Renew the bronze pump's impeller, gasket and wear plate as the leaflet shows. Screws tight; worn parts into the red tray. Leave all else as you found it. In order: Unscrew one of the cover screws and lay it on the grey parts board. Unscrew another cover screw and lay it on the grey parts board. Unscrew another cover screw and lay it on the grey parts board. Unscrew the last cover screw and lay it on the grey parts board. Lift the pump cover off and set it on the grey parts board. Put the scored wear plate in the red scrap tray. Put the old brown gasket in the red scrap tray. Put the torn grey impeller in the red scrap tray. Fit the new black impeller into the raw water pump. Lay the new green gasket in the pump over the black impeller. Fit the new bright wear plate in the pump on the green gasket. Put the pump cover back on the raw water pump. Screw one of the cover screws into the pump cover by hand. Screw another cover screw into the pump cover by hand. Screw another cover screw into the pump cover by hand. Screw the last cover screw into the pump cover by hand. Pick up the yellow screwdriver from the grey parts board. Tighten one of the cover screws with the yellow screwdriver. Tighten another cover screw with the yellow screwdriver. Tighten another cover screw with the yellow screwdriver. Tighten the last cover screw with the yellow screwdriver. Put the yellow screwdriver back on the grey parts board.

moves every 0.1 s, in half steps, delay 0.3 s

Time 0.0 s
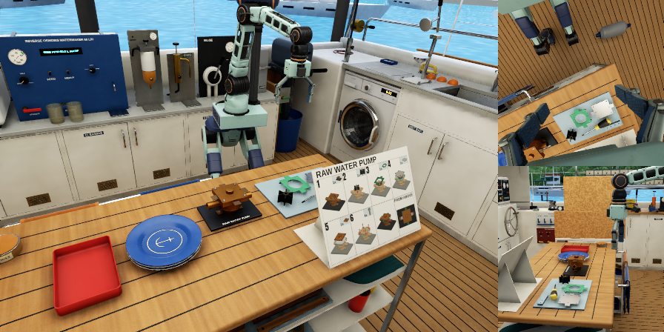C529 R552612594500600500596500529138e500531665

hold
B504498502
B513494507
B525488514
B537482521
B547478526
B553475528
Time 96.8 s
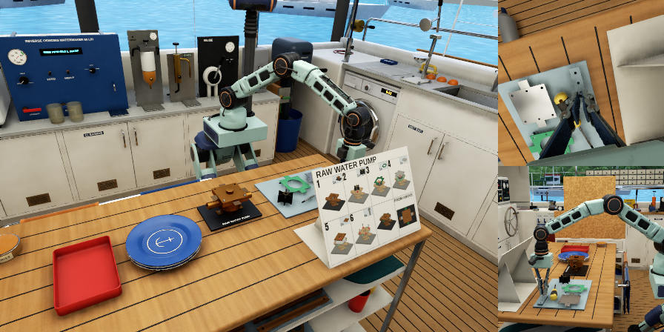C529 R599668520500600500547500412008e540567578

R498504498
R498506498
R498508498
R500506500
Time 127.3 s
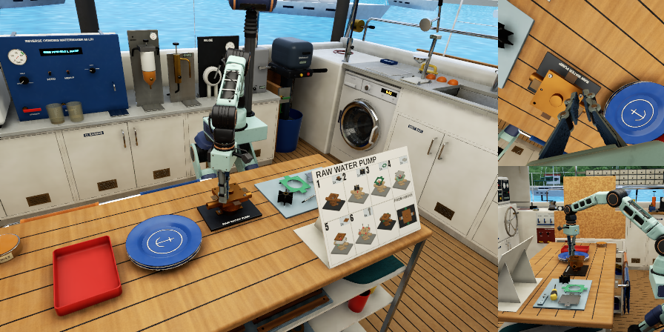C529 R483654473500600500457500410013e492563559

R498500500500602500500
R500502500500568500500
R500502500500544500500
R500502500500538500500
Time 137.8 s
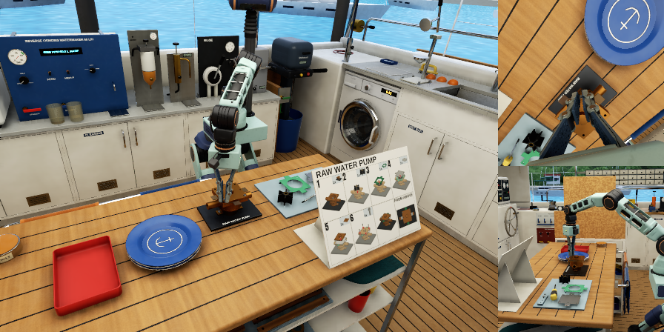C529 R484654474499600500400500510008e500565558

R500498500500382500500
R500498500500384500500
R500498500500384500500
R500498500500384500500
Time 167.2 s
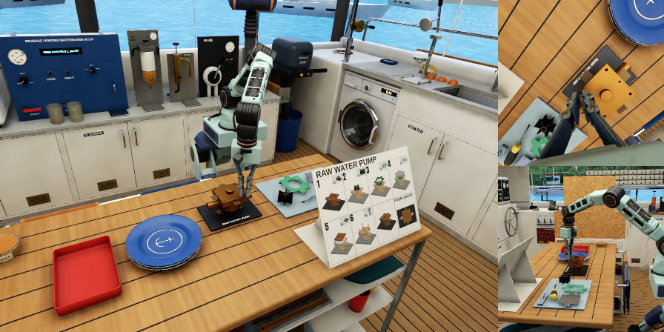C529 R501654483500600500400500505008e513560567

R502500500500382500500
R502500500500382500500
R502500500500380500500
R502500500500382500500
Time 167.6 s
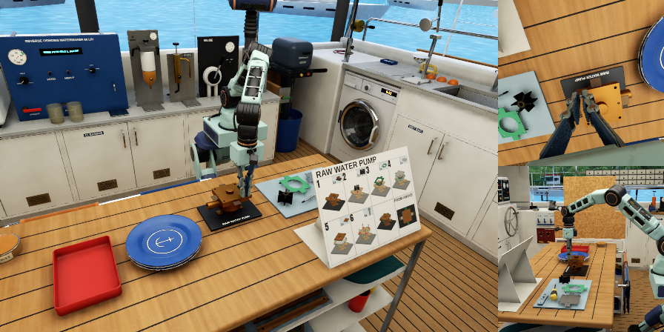C529 R501654483500600500425500434008e508558566

R502500500500380500500
R502500500500380498500
R502500500500382498500
R502500500500382500500
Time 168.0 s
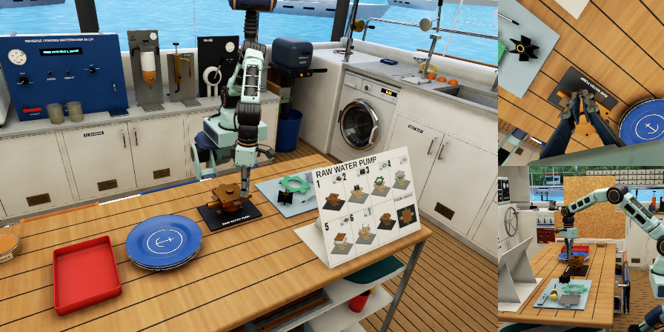C529 R501654483499600500505500400008e503556566

R502500500500382500500
R500500500500380500500
R500500500500382500500
R500500500500382500500
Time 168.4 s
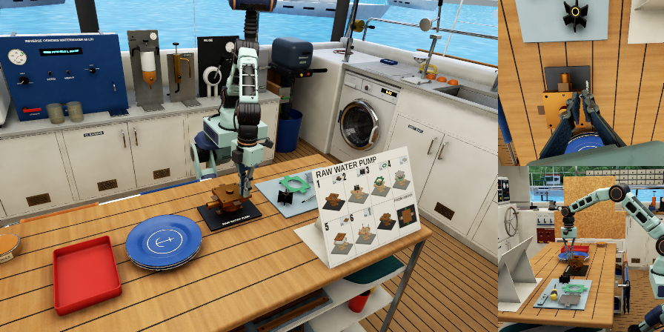C529 R501654483500600499581500441008e497556566

R500500500500380500500
R500500500500384502500
R500500500500384502500
R500498500500382500500
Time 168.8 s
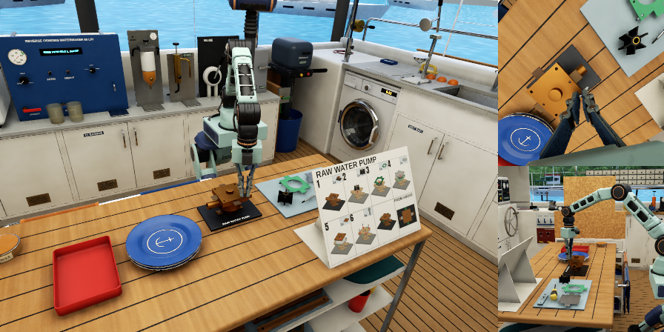C529 R501654483500600500597500526008e491555565

R500498500500382500500
R500498500500382500500
R500498500500380500500
R500498500500380500500
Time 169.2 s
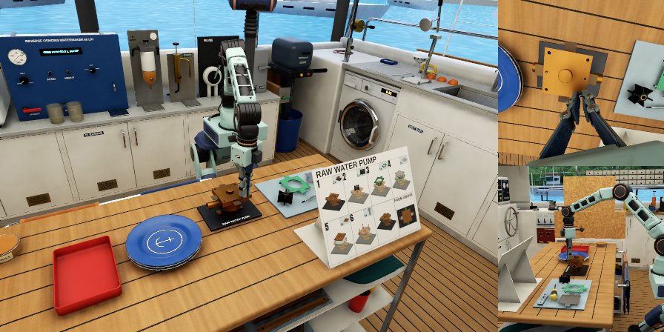C529 R501654483500600500542500591008e485556564

R500498498498382500500
R500498498498384500500
R500498498498382500500
R500498498500380500500
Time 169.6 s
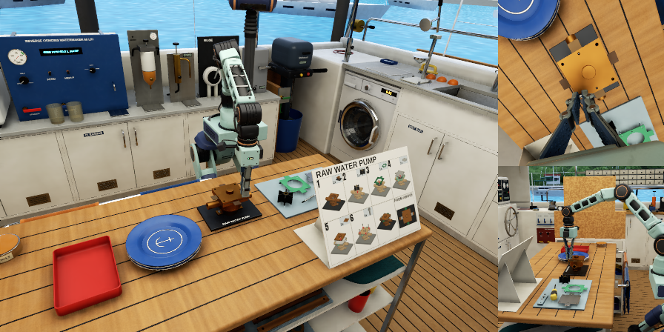C529 R501654483500600500455500589008e479558563

R500498498500382500500
R500498498498380500500
R498498498498390500500e464514494
R498498498500432500500
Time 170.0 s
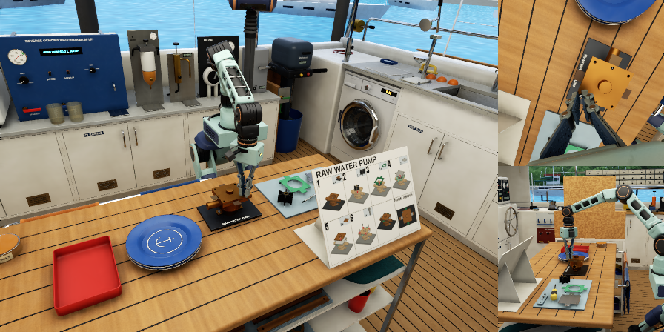C529 R501654483500600501402499521008e474560562

R498498498500476498500
hold
hold
R500498498498502500510
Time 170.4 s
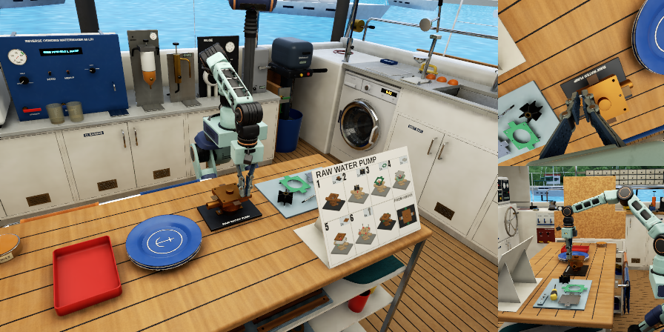C529 R501654483500600500405500469008e469562561

R500498498498502500505
hold
hold
R500502502502508500500
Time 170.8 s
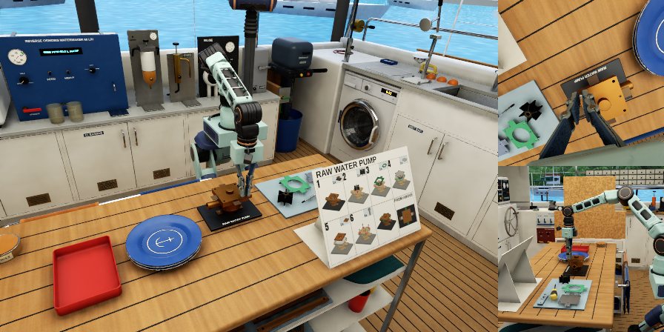C529 R501654482500600499405500469016e469562562

R500500502502548500500
R500500500500594500500
R500498500500614500500
R500500500500618500500
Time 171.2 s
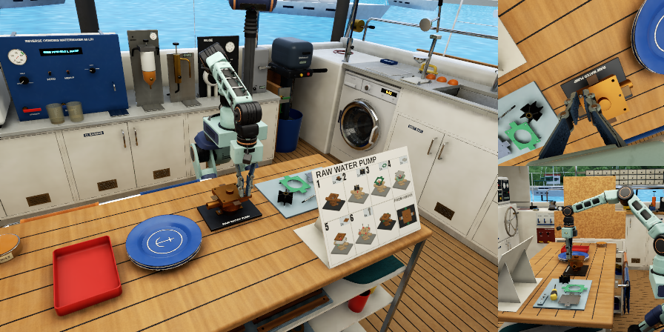C529 R501654483500600500401500484013e470561562

R502500500500620500500
R502500502500620500500
R500498500500616500500
R498500500500618498500
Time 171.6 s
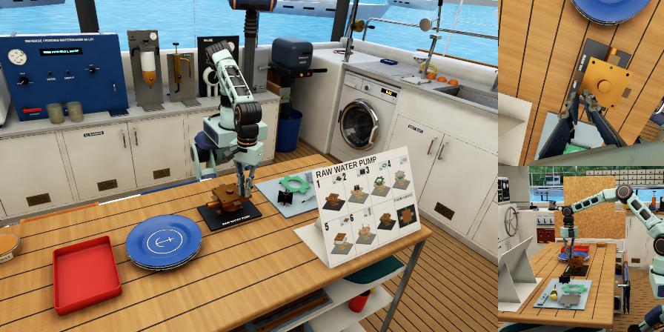C529 R501654483500600500425500566013e476558563

R500500500500618498500
R500500500502618500500
R502500500502618500500
R500502500500618500500
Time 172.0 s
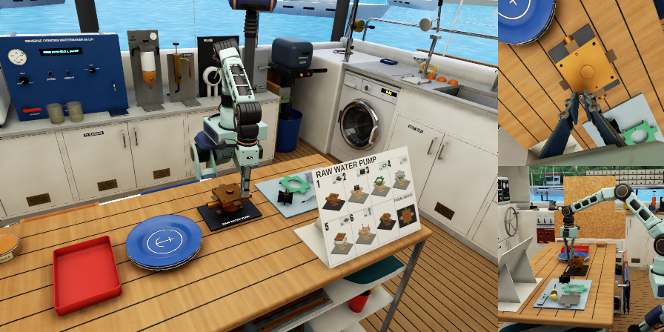C529 R501654483500600500503500600013e482556564

R500500500500618500500
R500500500500620500500e520498503
R500500500500618500500
R500500500500618500500
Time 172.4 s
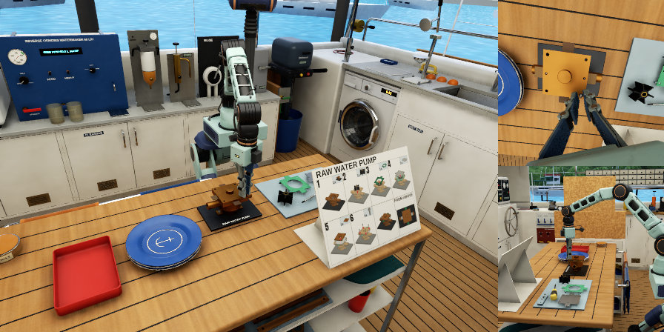C529 R501654483500600500579500561013e488556565

R502500500500618498500
R500500500500618498500
R498500500500618500500
R500500500500620500500
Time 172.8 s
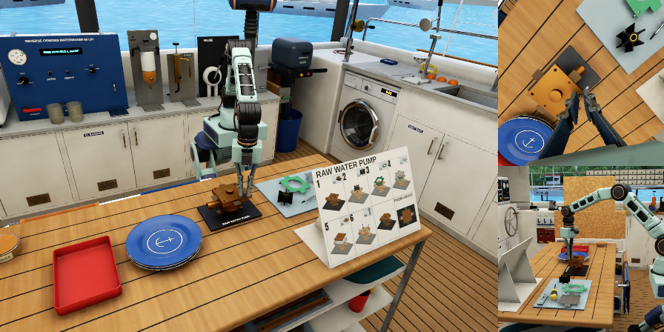C529 R501654482500600500597500477013e493555565

R502500500500618500500
R500500500500618500500
R500502500500618500500
R500502500500618498500
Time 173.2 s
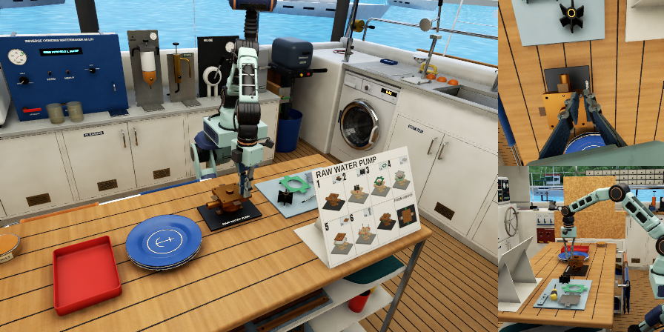C529 R501654483500600500543500410013e499556566

R500500502500616498500
R500500502502616500500
R500502500502618500500
R500502498500618500500
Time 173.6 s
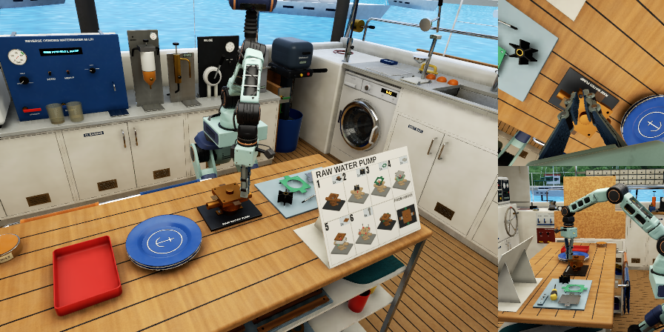C529 R501654483500600500457500410013e505557567

R500502500500620500500
R500502500500610500500
R500502500500568500500
hold
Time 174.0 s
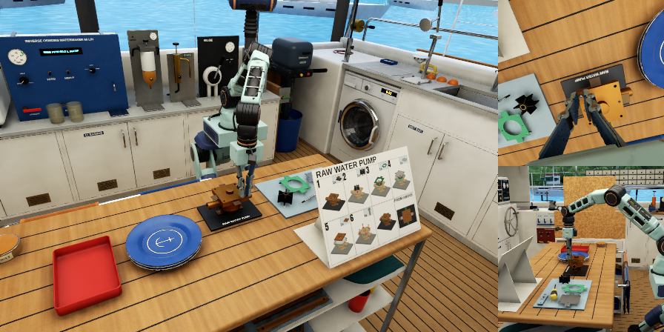C529 R501654482500600500403500477013e512559566

hold
R500500500500500500500
hold
hold
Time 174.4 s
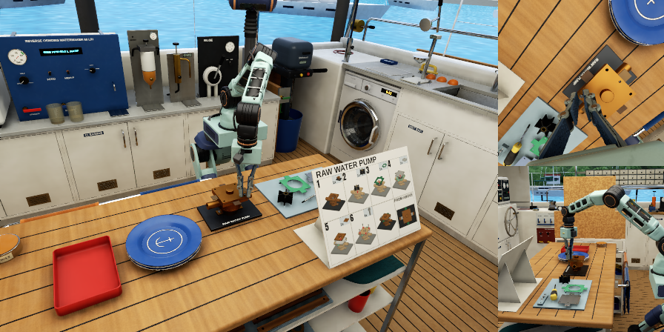C529 R501654483500600500400500507013e514560566

R500500500500500500487
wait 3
R502500500500492500500
R502500500500450500500
R500500500500406500500
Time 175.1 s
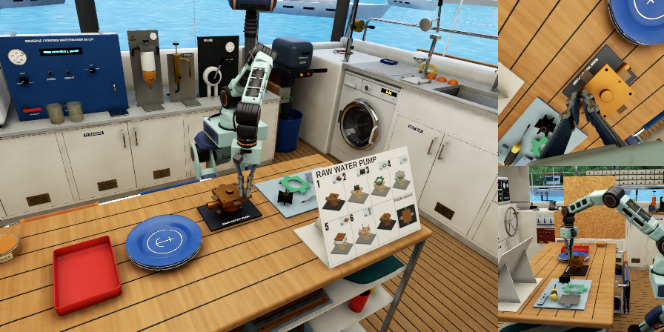C529 R501654483500600500400500507008e514560566

R502500500500384500500
R502500500500382500500
R502500500500382500500
R502500500500380500500
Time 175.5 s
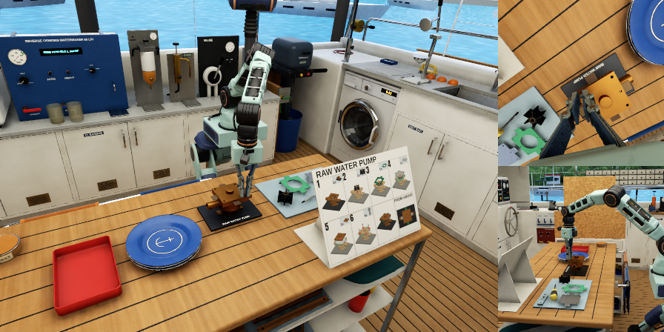C529 R501654483500600500408500462008e510559566

R502500500500380500500
R502498500500382498500
R502498500500382498500
R502498500500382500500
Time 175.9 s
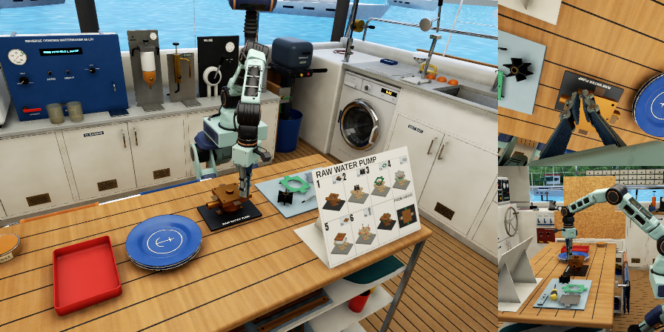C529 R501654483499600500472500404008e504557566

R502498500500380500500
R500498500500380500500
R500498500500382500500
R500498500500384500500
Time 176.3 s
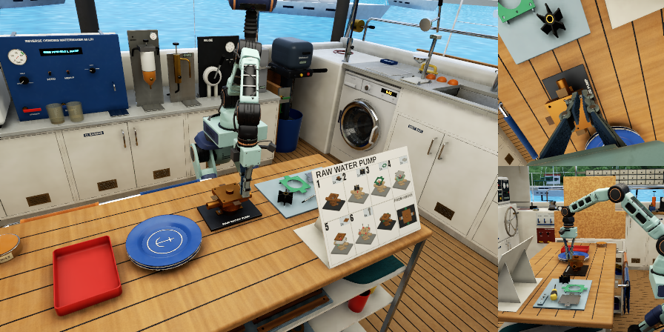C529 R501654483499600500557500418008e498556566

R500498500500382500500
R500498500500382500500
R500498500500384500500
R500498500500382500500
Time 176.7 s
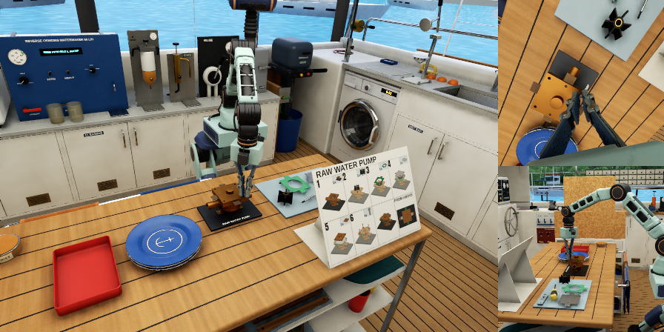C529 R501654483500600499600500493008e492555565

R500498500500382502500
R500498500500380502500
R500498500500382500500
R500498500500382500500
